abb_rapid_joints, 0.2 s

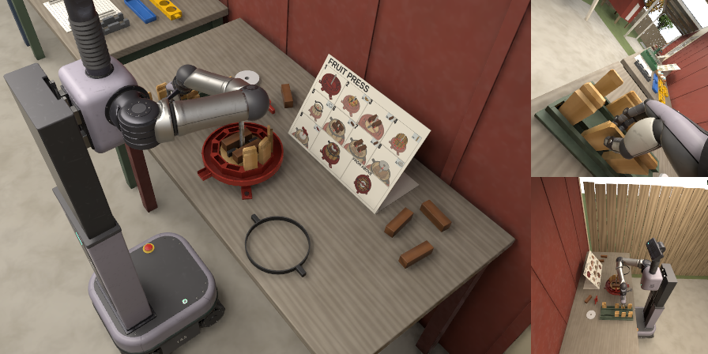R joints 88 22 72 122 -115 -39 20, 295 140 102, 0 0 -100, 1 100 0, 11, tips 13 26 104, 20 49 106, 5 50 105, -8 34 49. Torso joints 824. Base. Camera -222 -1059 1245, 38 52 -77, 81 -59 0
MoveAbsJ [88.2,21.6,71.7,122.4,-114.6,-39.4,20.5], vmax, fine, tool0;
g_MoveTo 11.0;
Set_thumb [12.8,25.7,104.4];
Set_index [19.7,49.0,105.9];
Set_middle [5.0,49.5,105.0];
Set_ring [-8.2,33.9,49.1];
Set_torso [823.6];
Set_base [0.0,0.0,0.0];

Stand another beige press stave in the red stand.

MoveAbsJ [90.4,22.1,72.9,123.4,-111.7,-40.1,20.1], vmax, fine, tool0;
g_MoveTo 0.0;
Set_thumb [13.8,42.7,98.4];
Set_index [17.8,38.2,102.0];
Set_middle [4.6,42.6,102.0];
Set_ring [-8.2,34.9,47.1];
